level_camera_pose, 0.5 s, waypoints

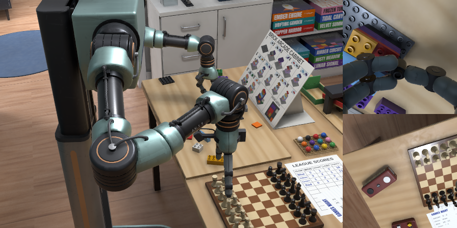R 115 782 930, 0 100 0, 0 0 100, 126, tips 0 -75 146, 12 74 147, -12 74 147. L 131 1016 1721, 6 100 -5, -76 8 65, 6, tips 0 13 129, 12 -10 131, -12 -10 130. Base. Camera 1107, -2 54 84, 100 3 0
R529695483500600500500500600126t500500500i500500500m500500500 L533754680506600495424508565006t500500500i500500500m500500500 B500500500

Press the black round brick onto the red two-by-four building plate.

L535754678506600495424508565000t500496498i500504497m500504498
